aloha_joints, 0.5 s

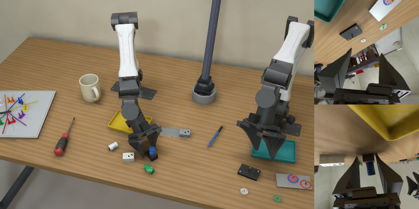R joints 27 6 130 7 68 -26, 371 -94 13, 33 58 -75, -87 50 1, 46. L joints 7 -33 137 39 92 -39, 310 300 111, 60 -5 -80, 58 71 39, 75. Camera 1179 331 1054, -68 -32 -67, -39 92 -4
[0.131, -0.577, 2.387, 0.683, 1.599, -0.673, 1.00, 0.465, 0.112, 2.277, 0.118, 1.192, -0.454, 0.61]

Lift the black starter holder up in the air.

[0.131, -0.577, 2.387, 0.683, 1.599, -0.673, 1.00, 0.472, 0.122, 2.277, 0.084, 1.201, -0.449, 0.22]
